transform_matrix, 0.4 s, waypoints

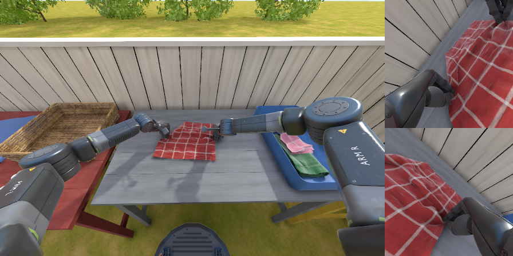R 587 -136 795, -1 0 -100, 100 4 -1, 0, tips 14 46 123, 22 52 126, 4 47 124, -13 47 121, -28 49 109. L 603 158 796, 0 0 -100, -90 44 0, 0, tips 14 -47 123, 22 -51 126, 4 -46 125, -13 -47 122, -27 -49 110. Base. Head 0 43. Camera 95 1 1384, 70 0 -71, 0 -100 0
right matrix: -0.043 0.999 -0.009 0.587 0.999 0.043 -0.003 -0.136 -0.003 -0.009 -1.000 0.795; gripper: 0.000; thumb: 0.014 0.046 0.123; index: 0.022 0.052 0.126; middle: 0.004 0.047 0.124; ring: -0.013 0.047 0.121; little: -0.028 0.049 0.109
left matrix: -0.445 -0.896 -0.004 0.603 -0.896 0.445 -0.003 0.158 0.005 0.003 -1.000 0.796; gripper: 0.000; thumb: 0.014 -0.047 0.123; index: 0.022 -0.051 0.126; middle: 0.004 -0.046 0.125; ring: -0.013 -0.047 0.122; little: -0.027 -0.049 0.110
base: 0.000 0.000 0.000
head: 0.000 0.750

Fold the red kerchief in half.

right matrix: -0.042 0.999 -0.012 0.587 0.999 0.042 -0.003 -0.135 -0.003 -0.012 -1.000 0.798; thumb: 0.020 0.077 0.106; index: 0.019 0.030 0.116; middle: 0.005 0.040 0.120
left matrix: -0.446 -0.895 -0.009 0.602 -0.895 0.446 0.000 0.157 0.004 0.008 -1.000 0.799; thumb: 0.019 -0.077 0.105; index: 0.019 -0.031 0.116; middle: 0.005 -0.037 0.120
